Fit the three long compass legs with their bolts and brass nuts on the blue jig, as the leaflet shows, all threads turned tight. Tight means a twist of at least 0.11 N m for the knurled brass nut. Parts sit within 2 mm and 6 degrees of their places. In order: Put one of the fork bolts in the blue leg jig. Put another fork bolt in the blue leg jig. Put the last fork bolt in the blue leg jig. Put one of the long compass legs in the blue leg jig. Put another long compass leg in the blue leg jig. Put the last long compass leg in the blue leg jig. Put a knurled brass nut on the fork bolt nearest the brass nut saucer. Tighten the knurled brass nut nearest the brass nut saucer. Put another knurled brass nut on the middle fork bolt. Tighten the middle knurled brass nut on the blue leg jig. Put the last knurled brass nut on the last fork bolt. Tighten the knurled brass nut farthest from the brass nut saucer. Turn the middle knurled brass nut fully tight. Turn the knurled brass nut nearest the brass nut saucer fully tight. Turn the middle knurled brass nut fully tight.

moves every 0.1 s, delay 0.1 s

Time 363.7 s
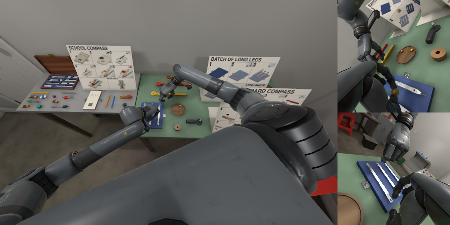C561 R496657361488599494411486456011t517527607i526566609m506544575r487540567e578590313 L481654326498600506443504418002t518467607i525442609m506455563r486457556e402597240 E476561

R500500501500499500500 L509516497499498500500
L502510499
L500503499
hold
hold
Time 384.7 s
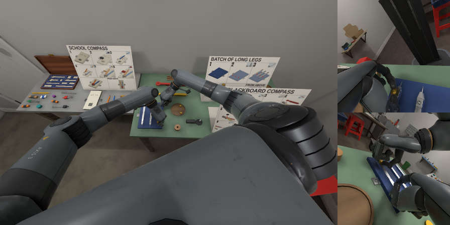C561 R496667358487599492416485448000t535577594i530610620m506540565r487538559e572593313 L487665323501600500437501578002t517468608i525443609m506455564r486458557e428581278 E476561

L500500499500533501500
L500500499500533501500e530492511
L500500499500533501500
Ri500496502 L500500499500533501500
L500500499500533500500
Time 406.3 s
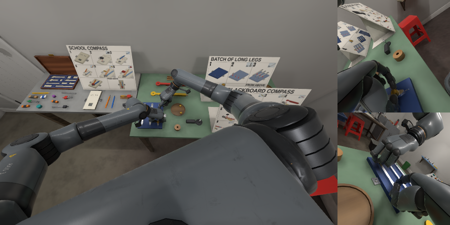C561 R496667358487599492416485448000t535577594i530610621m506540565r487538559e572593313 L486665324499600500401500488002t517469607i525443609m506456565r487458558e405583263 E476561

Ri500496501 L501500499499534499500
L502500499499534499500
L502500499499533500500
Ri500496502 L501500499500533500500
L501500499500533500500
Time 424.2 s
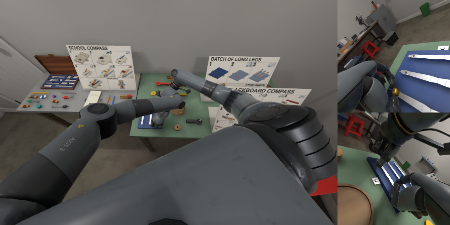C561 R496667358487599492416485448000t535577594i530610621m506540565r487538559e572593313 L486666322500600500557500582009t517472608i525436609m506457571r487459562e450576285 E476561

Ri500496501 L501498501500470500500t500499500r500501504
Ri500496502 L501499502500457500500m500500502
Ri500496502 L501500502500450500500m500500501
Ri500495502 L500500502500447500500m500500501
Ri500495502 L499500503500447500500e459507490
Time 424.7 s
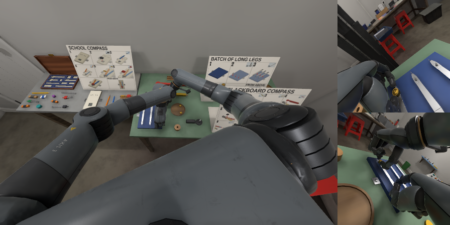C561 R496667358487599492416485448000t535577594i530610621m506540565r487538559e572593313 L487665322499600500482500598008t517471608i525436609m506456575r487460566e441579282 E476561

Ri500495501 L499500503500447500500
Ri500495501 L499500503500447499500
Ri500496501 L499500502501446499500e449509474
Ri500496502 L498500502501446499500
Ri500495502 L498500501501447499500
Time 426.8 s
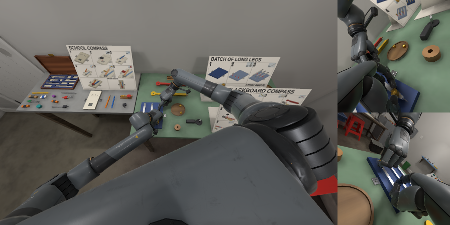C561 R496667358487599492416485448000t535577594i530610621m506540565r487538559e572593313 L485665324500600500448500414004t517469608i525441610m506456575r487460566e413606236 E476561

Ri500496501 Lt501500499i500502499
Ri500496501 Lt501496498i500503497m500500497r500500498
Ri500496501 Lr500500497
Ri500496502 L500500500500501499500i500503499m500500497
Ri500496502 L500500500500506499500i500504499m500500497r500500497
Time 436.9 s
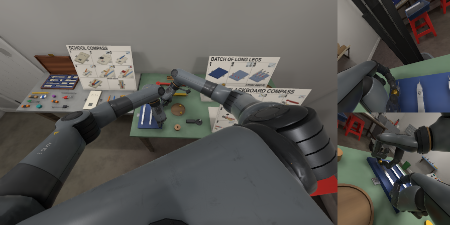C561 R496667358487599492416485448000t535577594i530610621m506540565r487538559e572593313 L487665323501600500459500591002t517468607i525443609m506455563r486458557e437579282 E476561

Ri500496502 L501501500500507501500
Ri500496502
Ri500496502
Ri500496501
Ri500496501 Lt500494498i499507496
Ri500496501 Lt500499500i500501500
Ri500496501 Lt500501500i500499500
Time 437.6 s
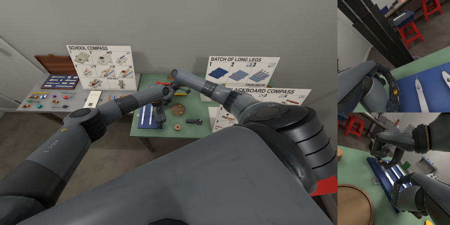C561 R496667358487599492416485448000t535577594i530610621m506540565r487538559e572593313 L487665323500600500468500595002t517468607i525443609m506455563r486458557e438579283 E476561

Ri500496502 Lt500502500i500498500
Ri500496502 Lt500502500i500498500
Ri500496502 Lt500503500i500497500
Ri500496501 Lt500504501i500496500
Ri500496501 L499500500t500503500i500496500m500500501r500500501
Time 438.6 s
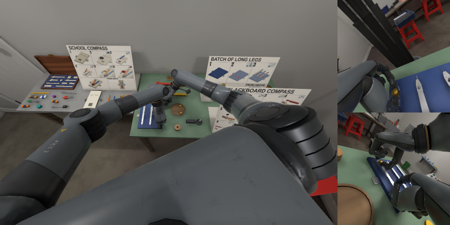C561 R496667358487599492416485448000t535577594i530610620m506540565r487538559e572593313 L487665323500600500462500593009t517472607i525436609m506456570r487459563e436579282 E476561

Ri500495502 L499500502501460500500m500500504e461505486
Ri500495502 L498500502501453500500r500500501
Ri500495502 L498500502500450499500r500500501
Ri500495501 L498500502500450499500e457505473
Ri500495501 L498500502501450500500
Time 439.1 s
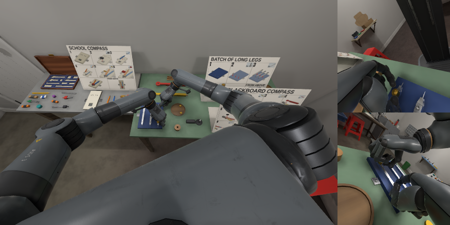C561 R496667358487599492416485448000t535577594i530610621m506540565r487538559e572593313 L487665324499600500411499546009t518471607i525436609m506456575r487460566e418582274 E476561

Ri500496501 L497500502501451500500
Ri500496502 L498500500501454499500
Ri500495502 L499500499501456499500
Ri500495502 L500501499501456499500e498537454
Ri500495502 L499501499501456500500
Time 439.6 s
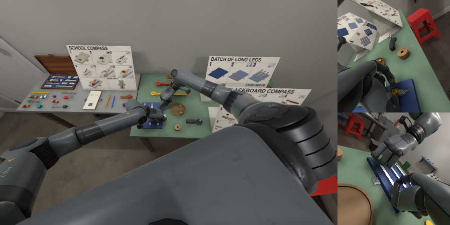C561 R496667358487599492416485448000t535577594i530610621m506540565r487538559e572593313 L486665324500600499411499454009t517471607i525436609m506456575r487460567e403591253 E476561

Ri500496502 L499501499501461500500
Ri500496502 L498501500502469501500
Ri501496501 L499502501501482501500
Ri501497501
Ri501496501
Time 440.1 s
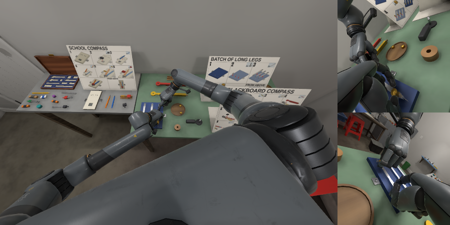C561 R496667358487599492416485448000t535577594i530610621m506540565r487538559e572593313 L485665324501600499448500415009t517471607i525436609m506456575r487460567e411604239 E476561

Ri500496501
Ri500496501 L500500500t500498500i500503499
Ri500496501 Lt500496500i500505499
Ri500496502 Lt500496500i500505500
Ri500496502 Lt500502500i500505500
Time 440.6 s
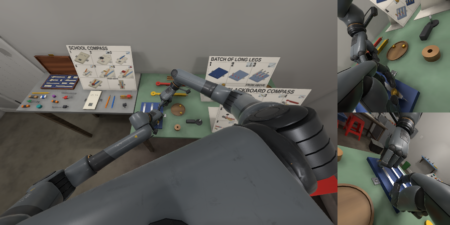C561 R496667358487599492416485448000t535577594i530610620m506540565r487538559e572593313 L485665324500600500448500415004t517469608i525441609m506456575r487460567e411604238 E476561

Ri500495502 Li500505500
Ri500495502 Lt500499499i500502499
Ri500496501 Lt501490496i499507495m500500497r500500498
Ri500496501 Lt502484493i499513491r500500497
Ri500495501 Lt502483492i499514490m500500497
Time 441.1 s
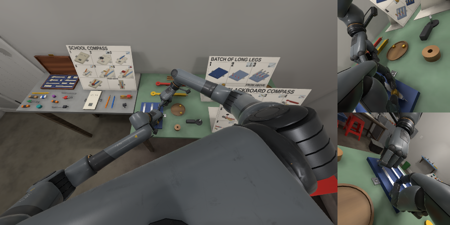C561 R496667358487599492416485448000t535577594i530610620m506540565r487538559e572593313 L485665324500600500448500415002t517468606i525443608m506456573r487460565e411604239 E476561

Ri500496502 L500500500500505500500t503483493i499516490m500500497r500500497
Ri500495502 L499500500500511500500m500500497r500500497
Ri500495502 L500501500500518500500m500500497r500500497
Ri500495502 L500501501500523500500i499517489m500500497r500500497
Ri500496502 L500501501500525500500
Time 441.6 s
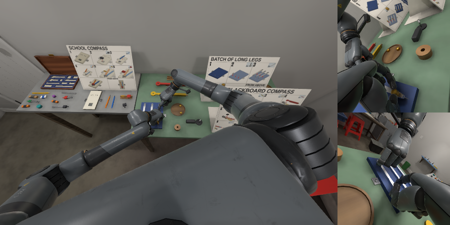C561 R496667358487599492416485448000t535577594i529610621m506540565r487538559e572593313 L485665324500600500428500430002t517467607i525443609m506456568r487460560e406598245 E476561

Ri501496502 L500501501499526500500m500500497r500499497
Ri501496501 L500501501499526500500
Ri501497501 L501501501499526499500m500500497
Ri501496501 L500502501499526500500m500499498r500499499
Ri501496501 L500502501500526500500
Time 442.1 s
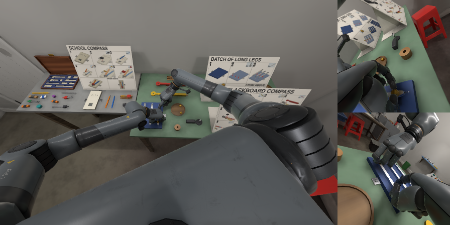C561 R496667358487599492416485448000t535577594i530610621m506540565r487538559e572593313 L486665324500600500404500471002t517468607i525443609m506455564r487458557e403583262 E476561

Ri501496501 L500502501500526500500
Ri501496501 L501502501499526500500
Ri501496502 L501502501499526500500
Ri501496502 L501501500499525500500
Ri501496502 L501501500499522500500
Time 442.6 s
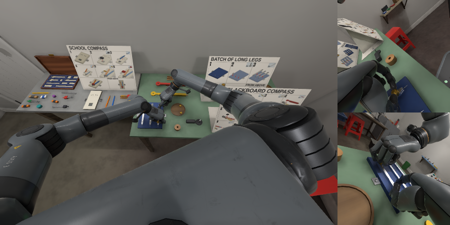C561 R496667358487599492416485448000t535577594i530610621m506540565r487538559e572593313 L486665324500600500401500513002t517468607i525443609m506455564r487458557e409580269 E476561

Ri501496501 L501501501500517500500
Ri501496501 L500501501500509500500
Ri501496501 L500501501500503500500
Ri501496502
Ri501496502
Ri501496502 Lt502486493i499514491r500499500
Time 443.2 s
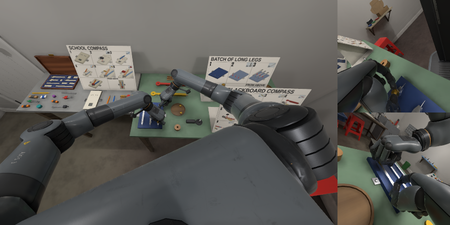C561 R496667358487599492416485448000t535577594i530610621m506540565r487538559e572593313 L486665324500600500406500533002t517468607i525443609m506455564r487458557e414580273 E476561

Ri501496501 Lt501495498i500506497
Ri501496501 Lt500501500i500499500r500501500
Ri501496501 Lr500501500
Ri501496501 Lt500502500i500498500
Ri501496502 Lt500503500i500498500
Ri501496502 Lt500505500i500496500
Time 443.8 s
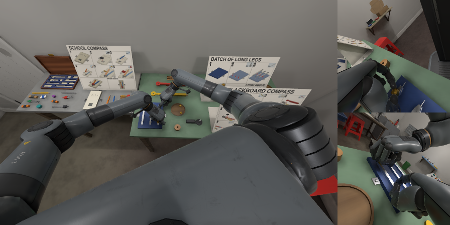C561 R496667358487599492416485448000t535577594i530610620m506540565r487538559e572593313 L486666324500600500406500533006t517470607i525440609m506455564r487458557e414580273 E476561

Ri501496502
Ri500495501 Lt500501500i500496499m500501504r500501503
Ri501495501 Lt500498500m500501507r500501505
Ri501496501 Li500499500m500502507r500501505
Ri501496502 Lm500500506r500501506
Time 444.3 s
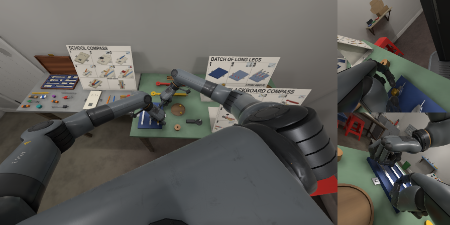C561 R496667358487599492416485448000t535577594i530610620m506540565r487538559e572593313 L486666324500600500406500533009t517472607i526436609m506456570r487459561e414580273 E476561

Ri500495502 Lm500500504
Ri500495502 Lr500500504
Ri500495502 Lm500500502
Ri501495502
Ri501495502
Ri501496501 L500499500
Ri501496501 L500495500
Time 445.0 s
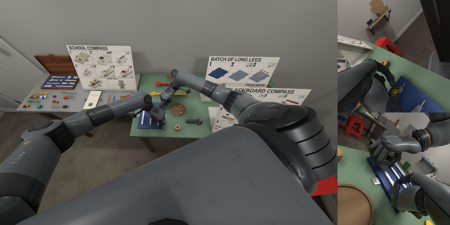C561 R496667358487599492416485448000t535577594i530610621m506540565r487538559e572593313 L486666324500600500406500533008t517471607i526436609m506456575r487460567e414580273 E476561

Ri501496501 L499489501
Ri501496502 L499485501
Ri501495502 L499484501
Ri500495502 L499486501
Ri501495502 L499489500e496492503
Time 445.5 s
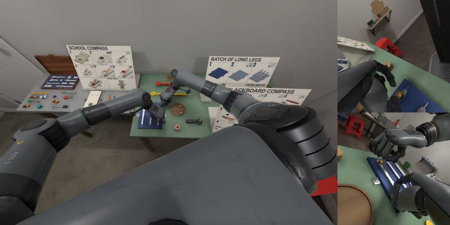C561 R496667358487599492416485448000t535577594i530610621m506540565r487538559e572593313 L486659324500600500406500533008t517471607i526436609m506456575r487460567e411577273 E476561

Ri501496502 L499494500
Ri501496502 L500498500
Ri501496501
Ri501495501
Ri501496501
Ri501496501 Lt500503504i500497505
Ri501496501 Lt499512512i501485513
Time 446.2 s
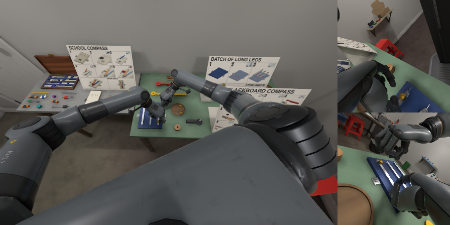C561 R496667358487599492416485448000t535577594i530610620m506540565r487538559e572593313 L486657324500600500406500533008t517471607i526436609m506456575r487460567e410575273 E476561

Ri501496502 Lt499525516i502470515
Ri501496502 Lt500534511i503465508
Ri501495502 Lt501527503i502478501
Ri501495502 Lt501516498i501489498
Ri501495501 Lt500507498
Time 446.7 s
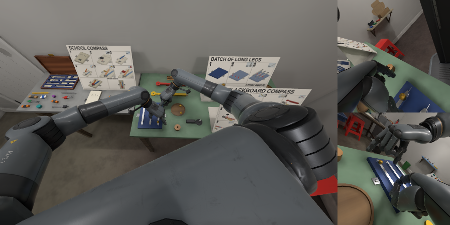C561 R496667358487599492416485448000t535577594i530610621m506540565r487538559e572593313 L486657324500600500406500533062t517506624i529398625m506456575r487460567e410575273 E476561

Ri501496501
Ri501496501
Ri501496502 Lt500498501i500502501
Ri501495502 Lt500492502i499508502
Ri501495502 L500500501500499500500t500488501i499512501
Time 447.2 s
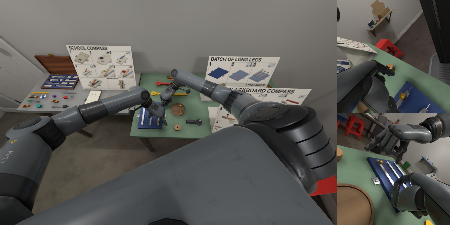C561 R496667358487599492416485448000t535577594i530610621m506540565r487538559e572593313 L486657324500600500406500533067t517510623i529397625m506456575r487460567e410575273 E476561

Ri501495502 L500500501500497500500t500487501i499512500
Ri501495502 L499500500500496500500i499510499
Ri501495502 L499500500500495500500i499511500
Ri501495502 L500500500500493500500t500496498i499513500
Ri501496502 L500500500500492500500t500491499i499513500
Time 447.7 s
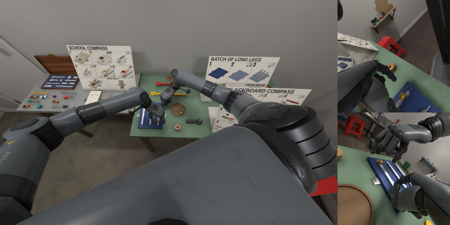C561 R496667358487599492416485448000t535577594i530610621m506540565r487538559e572593313 L486656324500600500404500526044t517497624i527415625m506456575r487460567e409575272 E476561

Ri501496501 L499501500500491500500t500489500i499512500
Ri501496501 L499501500500489500500t500489500i499512500
Ri501496501 L499500500500487500500t500490500i500505500
Ri501496501 L500500500500486500500t500492500i500505500
Ri501495502 L499501500500485500500t500491500
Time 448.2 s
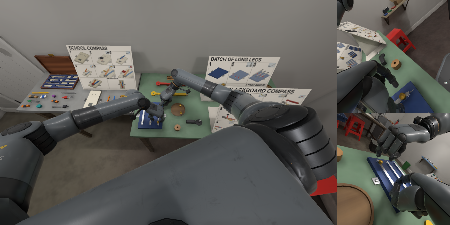C561 R496667358487599492416485448000t535577594i530610620m506540565r487538559e572593313 L486657324500600500400500503020t517481624i525432625m506456575r487460567e404575268 E476561

Ri501496502 L499501500500483500500t500499500i500504500e490498492
Ri501496502 L499501500500482500500t501490498i499513497m500500498r500500498
Ri501495502 L499501501501483500500t500497500i500501500m500499500r500501500
Ri501495501 L499501500501483500500t500494499i500504499m500500499r500500499
Ri501495501 L500501499500483499500t499501501i500493502m500500501r500500501
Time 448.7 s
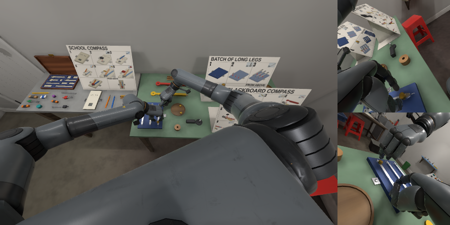C561 R496667358487599492416485448000t535577594i530610621m506540565r487538559e572593313 L485657324499600500403499475008t517473623i525439624m506456574r487460566e401575265 E476561

Ri501496501 L500501500500482499500
Ri501496502 L499502501500483500500
Ri501495502 L499503500500484500500i500499500
Ri501495502 L499503500501485500500
Ri501495502 L500502500501486500500
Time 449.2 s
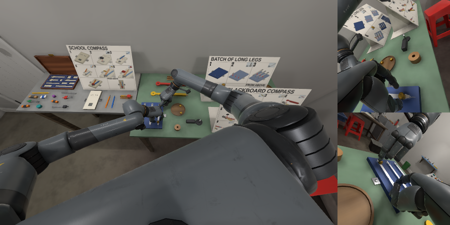C561 R496667358487599492416485448000t535577594i530610621m506540565r487538559e572593313 L485658324500600500416500446012t517474624i525435625m506456575r487460567e399583256 E476561

Ri501496502 L500502500500488500500
Ri501496501 L500502500500491500500
Ri501496501 L499502500500494501500
Ri501496501 L500501500500496501500
Ri501496502 L500501500500498500500
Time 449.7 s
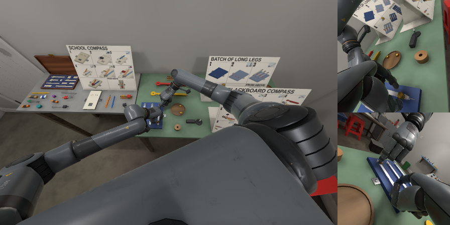C561 R496667358487599492416485448000t535577594i530610620m506540565r487538559e572593313 L485658324500600500427500432012t517474624i525435625m506456575r487460567e401590250 E476561

Ri501495502
Ri501495502
Ri501495501
Ri501496501
Ri501496501
Ri501496502
Ri501495502 L500502501
Ri501495502 L500505501
Ri501495502 L500507500
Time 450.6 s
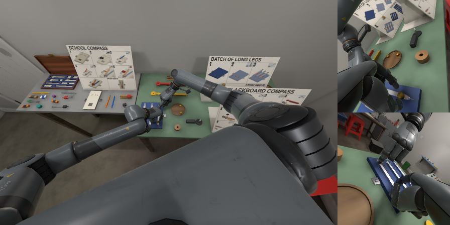C561 R496667358487599492416485448000t535577594i530610621m506540565r487538559e572593313 L485659324500600500428500431012t517474624i525435625m506456575r487460567e402591249 E476561

Ri501496502 L500508500
Ri501496502 L500507500
Ri501495501 L500506500
Ri501496501
Ri501496501 L500502500
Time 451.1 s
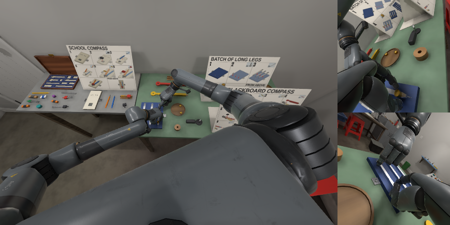C561 R496667358487599492416485448000t535577594i530610621m506540565r487538559e572593313 L485663324500600500428500431012t517474624i525435625m506456575r487460567e402593249 E476561

Ri501496501
Ri501496502
Ri501496502
Ri501496502
Ri501495501 L500500501t500497500i500503500
Ri501495501 Lt500494500i499506500
Ri501496501 Lt500494500i499506500
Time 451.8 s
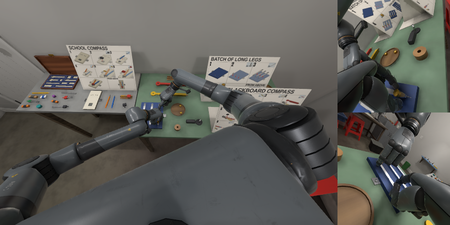C561 R496667358487599492416485448000t535577594i530610620m506540565r487538559e572593313 L485663324500600500427500431008t517471624i525437625m506456575r487460567e403593249 E476561

Ri501496502 Lt500495500i499506500
Ri501495502 Lt500495500i500501500
Ri501495502 Lt500496499i499506498
Ri501495502 Lt502485495i499517493m500500498r500500498
Ri501495502 Lt503478491i498524489m500500497r500500497
Ri501495502 Lm500500497
Ri501495502 L500500501500504500500t503485495i498517493m500500497r500500497
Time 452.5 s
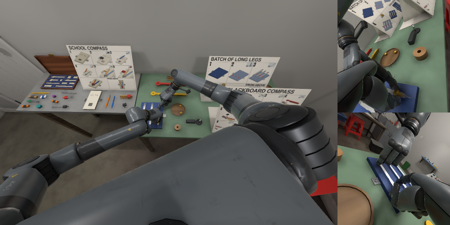C561 R496667358487599492416485448000t535577594i530610621m506540565r487538559e572593313 L485663324500600500427500431000t515465623i524442625m506456572r487460564e403593249 E476561

Ri501496501 L500500501500510500500t504487496i499515494m500500497r500500497
Ri501496501 L500500501500516500500t505485495i499516493m500500497r500500497
Ri501496501 L500500501500521500500t504482494i498519492m500500497r500500497e494470528
Ri501496502 L500500501500523500500t503479492i498522490m500500497r500500497
Ri501496502 L501500501499523500500t504476490i498525488m500500497
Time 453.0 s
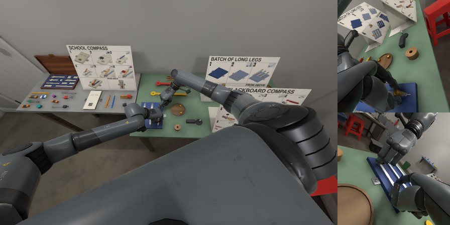C561 R496667358487599492416485448000t535577594i530610620m506540565r487538559e572593313 L485663324500600501412500453000t517466623i524442625m506456568r487460560e401585257 E476561

Ri501495502 L500500501499523500500t504473489i498528486m500500497r500499498
Ri501495501 L500500500499523500500t505471487i498530484m500500497
Ri501495501 L500500500499523500500m500499498r500499499
Ri501496501 L501500501500523500500r500499499
Ri501496502 L501499501500524500500r500499499
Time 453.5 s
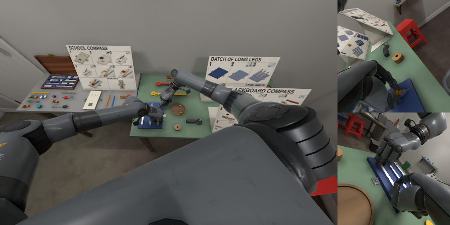C561 R496667358487599492416485448000t535577594i530610620m506540565r487538559e572593313 L486663324500600500400500497000t515465623i524442625m506455563r487458557e405574270 E476561

Ri501495502 L501499501499523500500
Ri501496502 L501500501499520500500
Ri501496502 L501500500500515500500
Ri501496502 L500499500500509500500
Ri501495502
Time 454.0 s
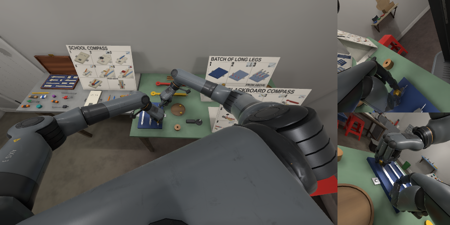C561 R496667358487599492416485448000t535577594i530610621m506540565r487538559e572593313 L486663324501600500404501527000t515465623i524443625m506455563r487458557e411575274 E476561

Ri501496501 L500500501
Ri501497501
Ri501496501
Ri501496501 L500500500500504501500
Ri501496501 L500500500500508501500
Ri501496501 L500500501500508500500
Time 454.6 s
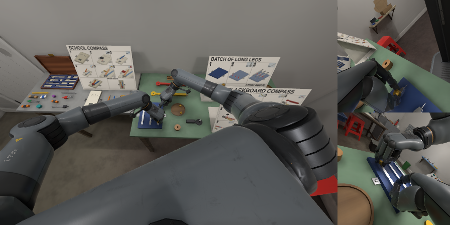C561 R496667358487599492416485448000t535577594i530610620m506540565r487538559e572593313 L486663324500600500405500531000t515465623i524443625m506455563r487458557e413576275 E476561

Ri501496501 L500500500500507500500
Ri501496502 L500500500500505500500
Ri501495502
Ri501495502
Ri501495502
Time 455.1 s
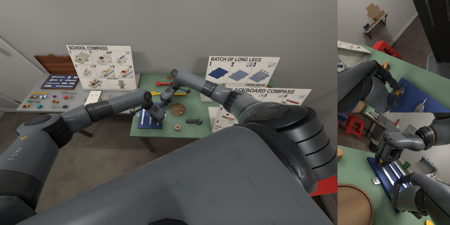C561 R496667358487599492416485448000t535577594i530610620m506540565r487538559e572593313 L486663324501600500408501539000t516465623i524442625m506455563r487458557e414576275 E476561

Ri501496502 Lt505476491i498525488r500499500
Ri501496502 Lt502491497i499510496r500499500
Ri501496501 Lt500501500i500499500r500501500
Ri501496501 Li500499500r500501500
Ri501496501 Lt499501500i500499500
Ri501496502 Lt500501500i500498500
Ri501496502 Lt500504500i501495500m500500501r500500501
